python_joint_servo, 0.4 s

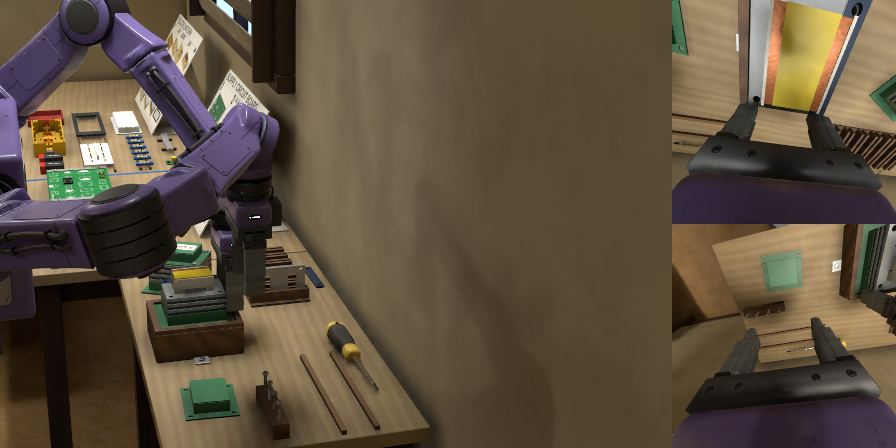R joints 116 58 77 118 -37 -112 97, 429 -204 975, 0 0 -100, 2 100 0, 72. L joints 142 -13 30 101 0 -49 53, 444 11 851, -2 0 -100, 1 100 0, 68. Torso joints 676. Base. Camera 120 -1618 1591, 28 90 -35, 96 -29 2
right.servo_j([2.024, 1.015, 1.351, 2.068, -0.642, -1.959, 1.690])
right.gripper.move(0.072)
left.servo_j([2.474, -0.232, 0.521, 1.755, 0.003, -0.847, 0.924])
left.gripper.move(0.068)
torso.move(0.676)
base.move(0.000, 0.000, 0.000)

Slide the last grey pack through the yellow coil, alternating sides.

right.servo_j([2.023, 1.012, 1.351, 2.064, -0.642, -1.959, 1.689])
left.servo_j([2.497, -0.128, 0.480, 1.685, 0.027, -1.001, 0.877])
left.gripper.move(0.028)
